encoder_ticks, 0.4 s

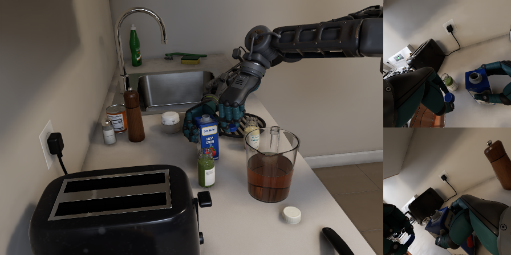R joints 82 3 -108 36 17 29 154, 736 122 85, -15 95 -28, 99 16 3, 47, tips 19 12 124, 22 74 126, 3 74 125, -12 74 122. L joints 110 26 -113 80 73 -81 94, 673 182 128, 0 0 -100, -77 -64 0, 11, tips 15 -29 124, 15 -65 125, 7 -45 62, -11 -43 56. Torso joints 397. Camera 841 946 525, -7 -89 -45, -99 10 -5
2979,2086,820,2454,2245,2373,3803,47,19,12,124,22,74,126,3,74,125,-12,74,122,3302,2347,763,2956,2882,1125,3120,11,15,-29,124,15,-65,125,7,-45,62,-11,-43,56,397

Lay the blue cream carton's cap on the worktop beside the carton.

2977,2089,816,2461,2244,2369,3806,32,18,50,114,20,52,119,3,63,122,-13,68,121,3233,2337,725,2958,2833,1183,3179,0,16,-43,120,18,-53,121,7,-45,63,-11,-43,56,396
